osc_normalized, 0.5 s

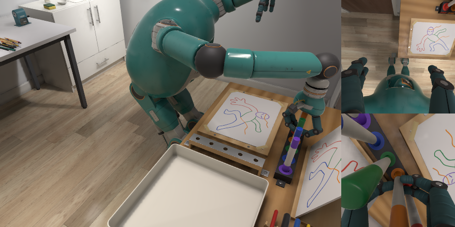R 616 -289 867, -2 0 -100, -88 47 1, 8, tips 0 -15 129, 12 11 131, -12 9 131. L 371 23 1128, 0 0 -100, 0 -100 0, 126, tips 0 75 145, 12 -74 147, -12 -74 147. Base. Camera 594 -1041 1424, -42 68 -60, 86 51 -1

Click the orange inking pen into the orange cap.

[0.001, -0.001, -0.026, 0.000, 0.000, 0.000, 0.69, 0.000, -0.065, 0.015, 0.000, 0.068, 0.014, 0.000, 0.068, 0.011, 0.000, 0.000, 0.000, 0.000, 0.000, 0.000, -1.00, 0.000, 0.000, 0.000, 0.000, 0.000, 0.000, 0.000, 0.000, 0.000, 0.000, 0.000, 0.000]
